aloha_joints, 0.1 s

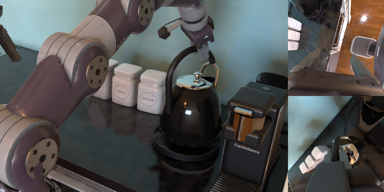R joints 2 56 -4 48 1 46 33, 739 -208 296, 56 -1 -83, -48 -82 -31, 23. L joints 0 -18 2 146 32 36 68, 304 121 301, 31 -30 -90, -95 -7 -30, 94. Torso joints 813. Camera -263 -581 661, 79 43 -44, 50 -86 6
[0.005, -0.317, 0.030, 2.547, 0.550, 0.622, 1.180, 1.00, 0.030, 0.973, -0.069, 0.836, 0.014, 0.807, 0.572, 0.25, 0.813]

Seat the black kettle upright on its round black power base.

[0.007, -0.322, 0.031, 2.551, 0.552, 0.622, 1.176, 1.00, 0.026, 0.950, -0.065, 0.857, 0.012, 0.805, 0.577, 0.00, 0.813]
